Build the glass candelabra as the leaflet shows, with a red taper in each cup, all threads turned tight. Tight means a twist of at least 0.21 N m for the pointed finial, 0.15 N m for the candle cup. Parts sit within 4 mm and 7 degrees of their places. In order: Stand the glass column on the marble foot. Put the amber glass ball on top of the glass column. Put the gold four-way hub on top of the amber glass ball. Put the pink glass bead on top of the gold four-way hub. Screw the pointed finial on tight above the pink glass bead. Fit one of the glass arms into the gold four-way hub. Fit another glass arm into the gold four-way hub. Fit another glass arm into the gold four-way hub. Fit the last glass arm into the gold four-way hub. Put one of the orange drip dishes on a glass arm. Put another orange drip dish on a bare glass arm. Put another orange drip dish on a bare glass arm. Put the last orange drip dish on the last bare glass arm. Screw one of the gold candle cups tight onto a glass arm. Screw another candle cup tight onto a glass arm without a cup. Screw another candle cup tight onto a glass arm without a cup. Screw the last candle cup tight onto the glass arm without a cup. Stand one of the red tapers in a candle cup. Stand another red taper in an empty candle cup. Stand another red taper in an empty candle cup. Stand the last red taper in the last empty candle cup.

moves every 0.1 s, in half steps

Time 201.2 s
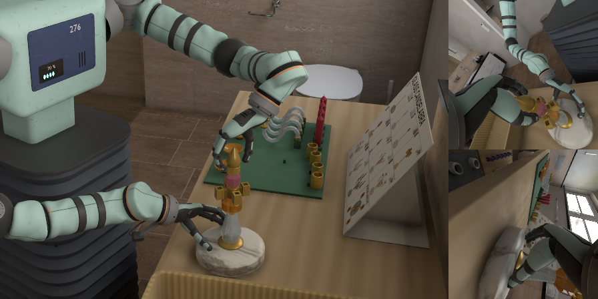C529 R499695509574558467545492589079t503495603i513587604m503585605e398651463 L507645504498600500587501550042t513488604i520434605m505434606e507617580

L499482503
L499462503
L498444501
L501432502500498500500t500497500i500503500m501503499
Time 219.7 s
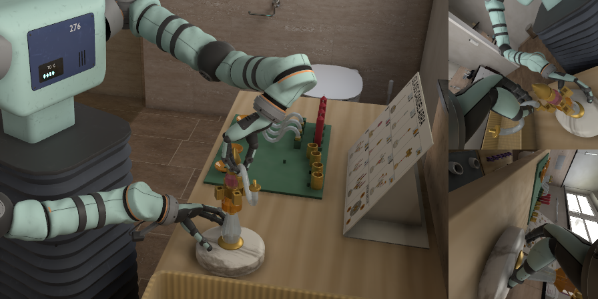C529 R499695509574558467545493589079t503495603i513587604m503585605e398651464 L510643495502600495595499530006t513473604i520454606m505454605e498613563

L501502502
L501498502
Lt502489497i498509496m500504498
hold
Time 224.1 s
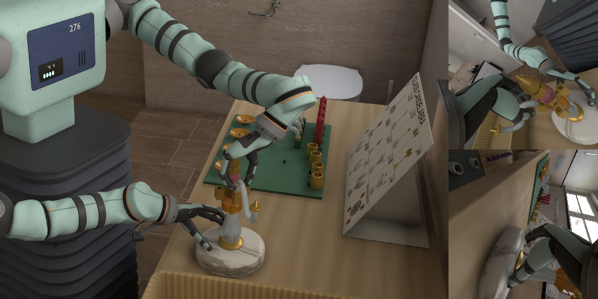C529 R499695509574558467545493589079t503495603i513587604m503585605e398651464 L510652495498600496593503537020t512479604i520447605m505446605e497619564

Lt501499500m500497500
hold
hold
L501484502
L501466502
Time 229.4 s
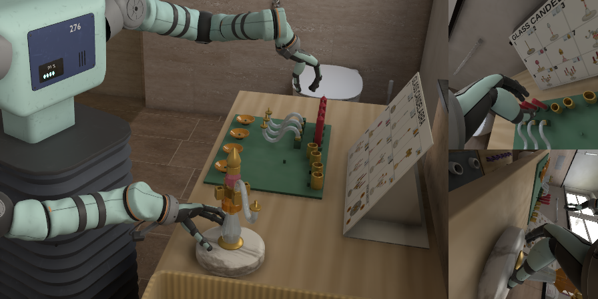C529 R499695509574558467545493589079t503494603i513587604m503585605e398651463 L558650614502600498407501464026t512480604i520441605m505441605e487624661

L502520548502462499500
L502520548502462499500
L502520548500464500500e493510499
L502522548500462500500
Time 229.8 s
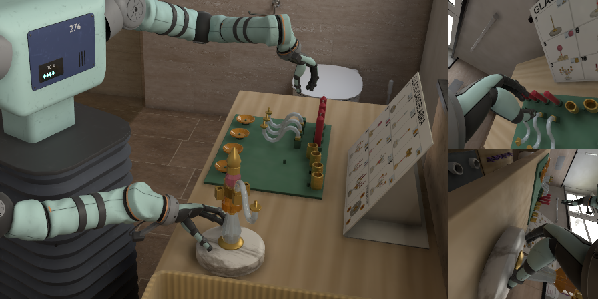C529 R499695509574558467545493589079t503494603i513587604m503585605e398651464 L558655625503600498421501439026t512480604i520441605m505441605e486625662

L504520547500462500500
L503520546500464500500
L501520546500464500500
L502520548502462499500
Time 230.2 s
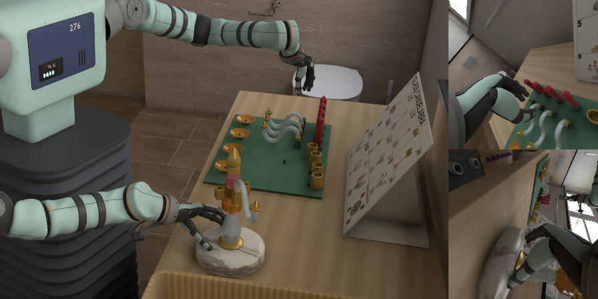C529 R499695509574558467545493589079t503494603i513587604m503585605e398651464 L559660636503600498442500419026t512480604i520441605m505441605e485627662

L502520548502462499500
L502520548500464500500
L503520546500464500500
L503522541500466500500
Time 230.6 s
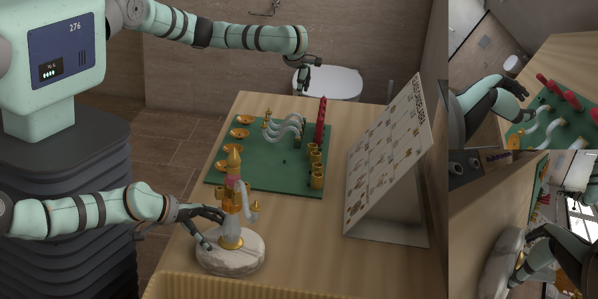C529 R499695509574558467545493589079t503494603i513587604m503585605e398651464 L560665647503600498467500406026t512480604i520441605m505441605e485628660

L501534529502478499500
L499546516502488499500
L498542505
L500530500
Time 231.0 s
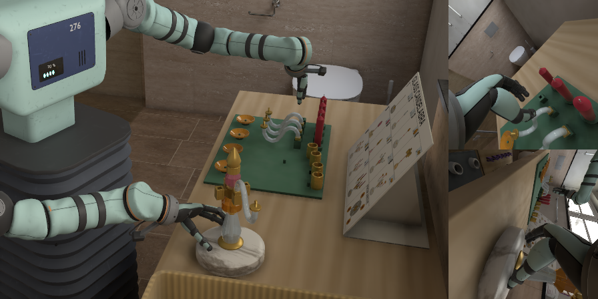C529 R499695509574558467545493589079t503494603i513587604m503585605e398651464 L561674651504600499479500402026t512480604i520441605m505441605e485631658

L499514498
hold
hold
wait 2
L498496496
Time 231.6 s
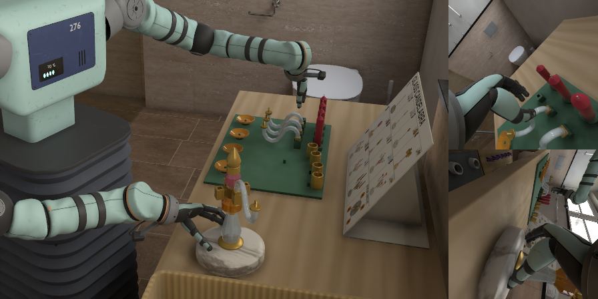C529 R499695509574558467545493589079t503494603i513587604m503585605e398651464 L561676651504600499478500402026t512480604i520441605m505441605e485632658

hold
hold
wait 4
L498508496
L500522496
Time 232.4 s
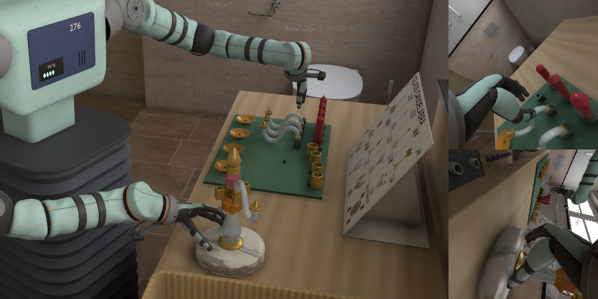C529 R499695509574558467545493589079t503494603i513587604m503585605e398651464 L560677651504600499478500402026t512480604i520441605m505441605e485632658

L501534497
L499538498
L499532498
L499522498
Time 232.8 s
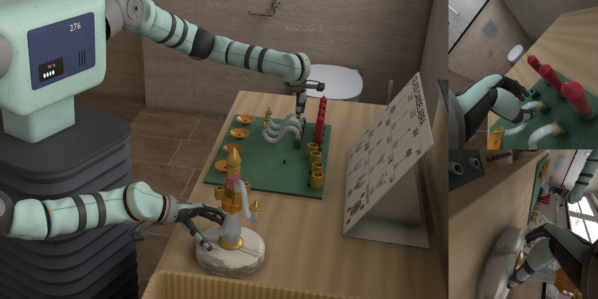C529 R499695509574558467545493589079t503494603i513587604m503585605e398651464 L561685650504600499478500402026t512480604i520441605m505441605e485635656

L499510498
hold
hold
Lt500497500i500503500m500502500
Lt500495500i500505500m500505500
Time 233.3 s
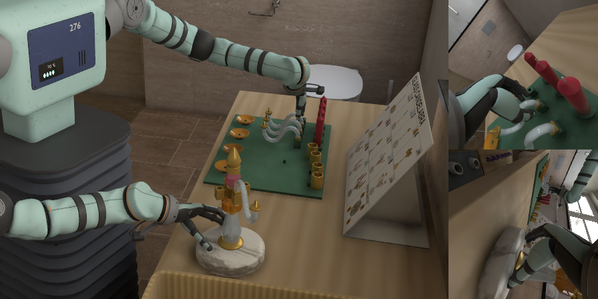C529 R499695509574558467545493589079t503494603i513587604m503585605e398651464 L561687650504600499478500402024t513479604i520442606m505442605e485636656

Li500506500
Lt500496500i500506500m500505500
Lt500497500i500506500m500505500
Lt500497500i500506500m500505500
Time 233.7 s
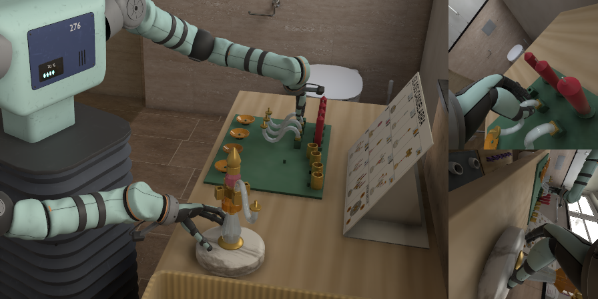C529 R499695509574558467545493589079t503494603i513587604m503585605e398651464 L561687650504600499478500402012t513474604i520450606m505449605e485636656

Lt500496500i500506500m500505500
Lt500496500i500503500m500505500
Lt500500501i500500499m500503500
Lt500496499i499504499m500502499
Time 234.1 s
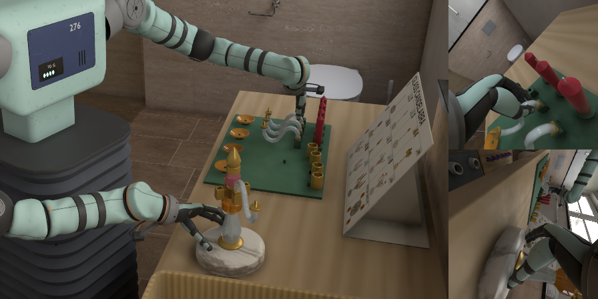C529 R499695509574558467545493589079t503494603i513587604m503585605e398651464 L561687650504600499478500402008t513473605i520452606m505452606e485636656

Lt501491497i499506498m500503498
hold
Lm500503498
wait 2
L497492499
L497486499t501492497m500504498
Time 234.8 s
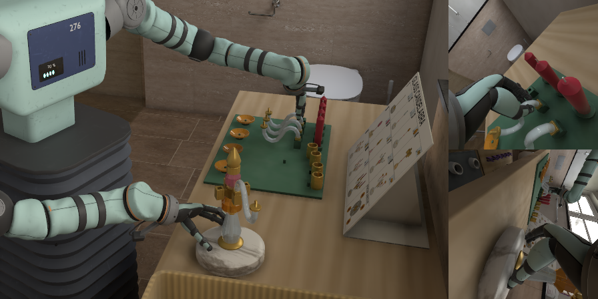C529 R499695509574558467545493589079t503494603i513587604m503585605e398651464 L560687650504600499478500402007t513472604i520453606m506452605e485636656

L500482500t501491497i499506498
L500478500t501490497m499505498
L499480498
L499482498t501489497i498506498
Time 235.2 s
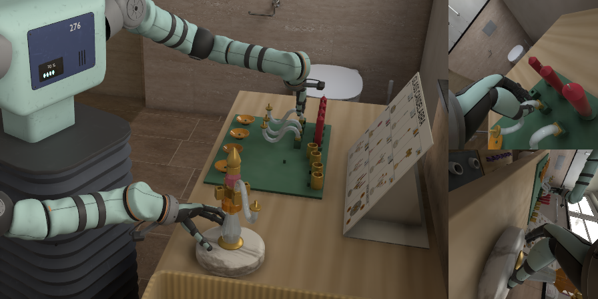C529 R499695509574558467545492589079t503494603i513587604m503585605e398651464 L561683651504600499478500402006t513471604i521453606m505452605e485635656

L499482498t501489496
L499482498
L499480498m500505497
L498474496501500502500
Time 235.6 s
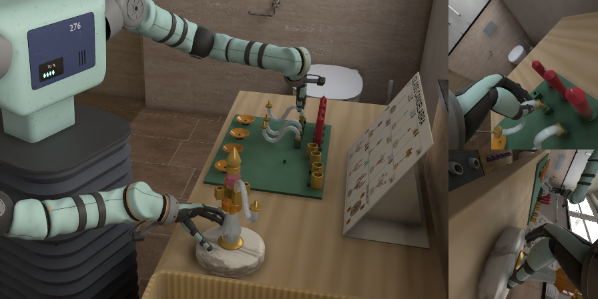C529 R499695509574558467545493589079t503494603i513587604m503585605e398651464 L561680650504600499478500402006t513471604i520453606m505452605e485634657

L497464490501504502500
L498458479500510500500
L498462461500520500500
L496470444501528502500
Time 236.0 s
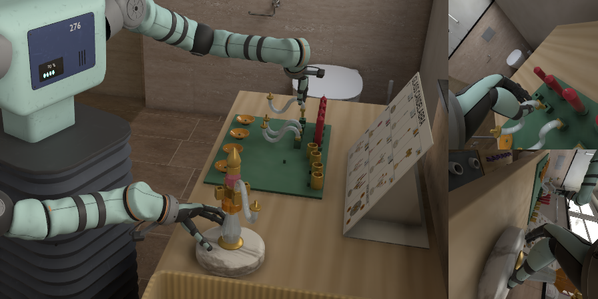C529 R499695509574558467545493589079t503494603i513587604m503585605e398651464 L560672646504600499470500405006t513471604i520453606m505452605e485632658

L493472434499532503500
L493470429499536503500e507492501
L495468428501538502500
L495468428501536502500
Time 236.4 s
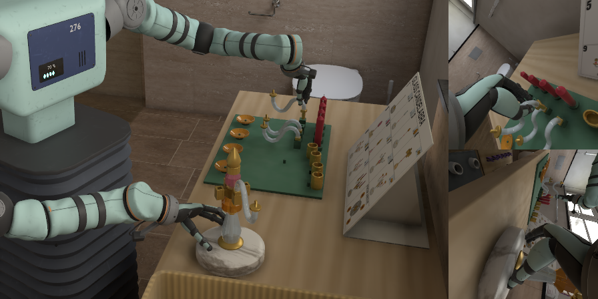C529 R499695509574558467545493589079t503494603i513587604m503585605e398651463 L559667631502600499446500416006t513471604i520453606m505452605e487631657

L493468429499536503500
L492472428499536503500
L491472426500536500500
L489474427500538500500
